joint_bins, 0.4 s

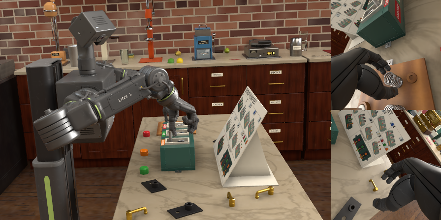R joints 67 96 -43 125 106 -71 1, 391 -331 1053, 0 0 -100, 85 52 0, 41, tips 13 12 105, 20 66 106, 5 66 105, -8 34 55, -18 32 50. L joints 84 106 -101 103 126 -60 -79, 328 465 845, 0 0 -100, -50 87 0, 36, tips 12 -15 105, 20 -63 106, 6 -64 105, -8 -34 56, -18 -33 50. Torso joints 647. Base. Camera 393 -1601 1448, -4 97 -25, 100 3 -5

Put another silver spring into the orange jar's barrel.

128 128 128 128 128 128 128 132 128 128 128 128 128 128 128 128 128 128 128 128 128 128 128 128 128 128 128 128 128 128 72 128 122 128 128 133 128 127 132 128 128 128 128 128 128 128 128 128 128 128
